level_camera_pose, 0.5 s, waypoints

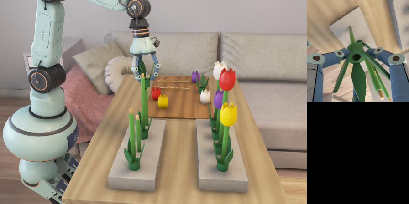R -36 404 1021, 7 98 -17, 39 -19 -90, 35, tips 0 -26 145, 22 13 146, -22 12 145. Base. Camera 665, -1 45 89, 100 1 0
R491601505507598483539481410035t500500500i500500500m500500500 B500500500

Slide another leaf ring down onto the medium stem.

R491605505507598484538482409021t500511496i488492495m511492495
